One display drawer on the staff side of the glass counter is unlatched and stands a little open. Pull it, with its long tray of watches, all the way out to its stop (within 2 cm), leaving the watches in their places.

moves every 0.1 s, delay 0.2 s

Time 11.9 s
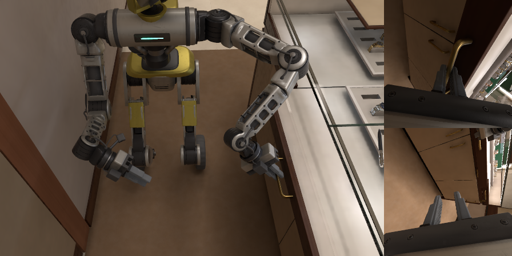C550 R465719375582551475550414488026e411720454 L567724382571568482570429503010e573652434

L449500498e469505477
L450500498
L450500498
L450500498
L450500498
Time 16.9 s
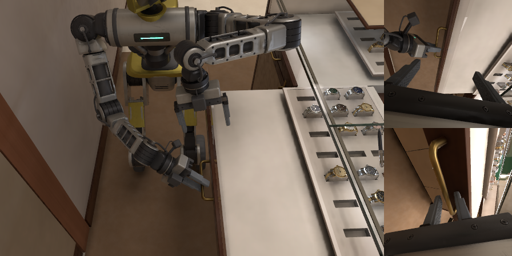C550 R511724372582551475553415502026e425712444 L510668389521596480598479503110e562622433

R500500500500500500474
hold
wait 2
R499501500
R495501500
R489501500
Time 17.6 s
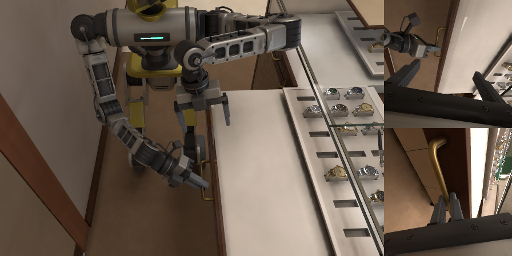C550 R511723372582551475553415502010e425712443 L510668389521596480598479503110e562622433

R477501499
R466501499
R456501498e473507506
R450501498e471507508
R448501498e469505507
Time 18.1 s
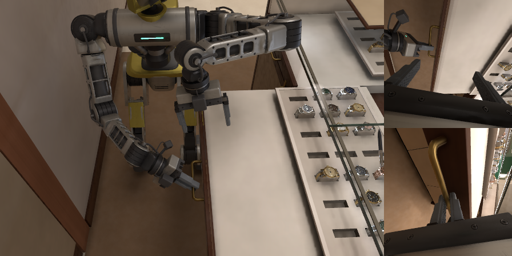C550 R499723372583550475552415502010e417714445 L510668389521596480598480503110e562622433

R448501498e468503506
R449501498e469502506
R449501498e471500507
R452501498e473499506
R457501498e476498505
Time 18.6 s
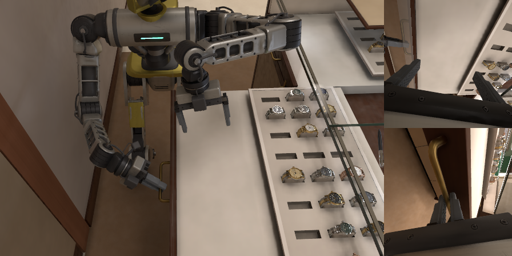C550 R472723371583550475552415502010e401716449 L510668389521596480598480503110e562622433

R465501498e481498504
R471501499
R477501499
R482501499
R486501499
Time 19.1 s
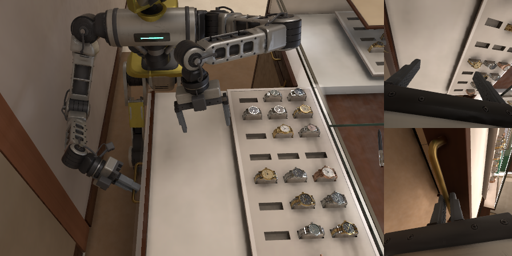C550 R455723371583550475553415502010e391715451 L510668389521596480598480503110e562622433

R488501499
R489501499
R490501499
R493501500
hold
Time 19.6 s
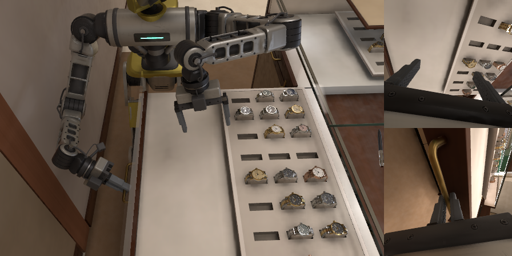C550 R450723370583550475552415502010e388714452 L510668389521596480598480503110e562622433

hold
R496501500
R499501500500501501516
R500501500
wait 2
R500498499
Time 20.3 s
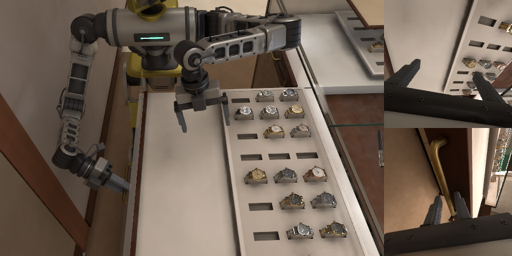C550 R449724370582551475553415502026e388714452 L510668389521596480598479503110e562622433

R495495493498503499500
R489491485496507498517
R486487475494510498500e503500497
R485483465492513498534e507499493
R489483459491515498500
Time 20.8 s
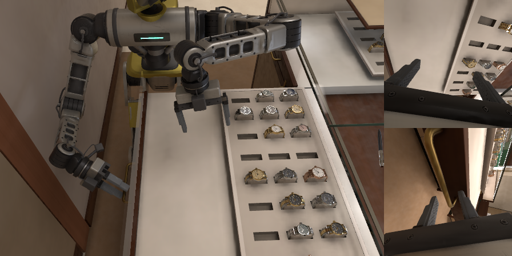C550 R445720364580548465552414502043e388714452 L510668389521596480598479503110e562622433

R493485459492515497518
R497489468494512498500
R500492478495508499500
R501496489497504499500
R501499496
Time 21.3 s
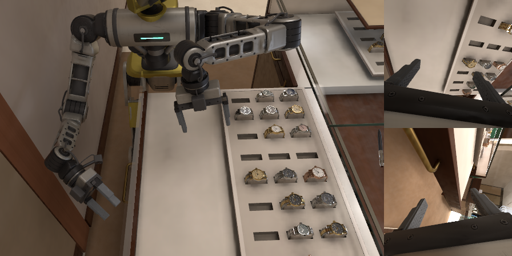C550 R442713346571539442549413501090e393713447 L510668389521596480598479503110e562622433

hold
hold
hold
hold
hold
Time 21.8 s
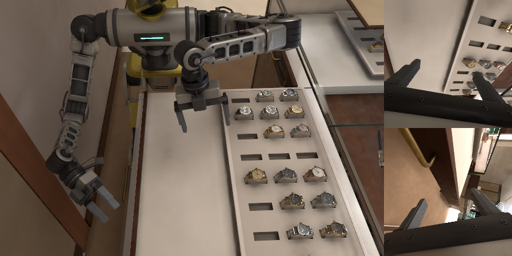C550 R442713345571538441548412502090e393713446 L510668389521596480598479503110e562622433

hold
hold
hold
hold
hold
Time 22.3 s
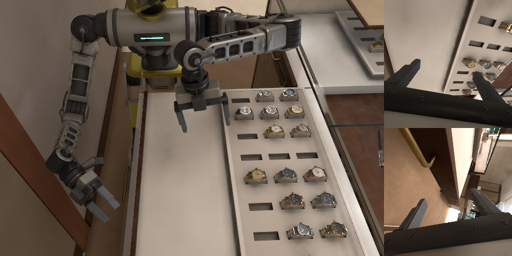C550 R442713345571538441548412502090e393713446 L510668389521596480598479503110e562622433

done
